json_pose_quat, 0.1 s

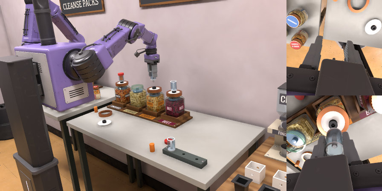R 630 -34 243, -1 0 -100, -29 -96 0, 33. L 381 331 262, 0 0 -100, 0 -100 0, 46. Base. Camera -442 -1056 593, 66 69 -30, 70 -71 -9
{"right": {"position": [0.630, -0.034, 0.243], "rotation": [0.002, 0.989, -0.146, -0.003], "gripper": 0.033}, "left": {"position": [0.381, 0.331, 0.262], "rotation": [0.001, 1.000, 0.000, -0.001], "gripper": 0.046}, "base": [0.000, 0.000, 0.000]}

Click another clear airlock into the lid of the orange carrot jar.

{"right": {"position": [0.632, -0.032, 0.232], "rotation": [0.000, 0.990, -0.144, 0.003], "gripper": 0.021}, "left": {"position": [0.380, 0.330, 0.262]}}
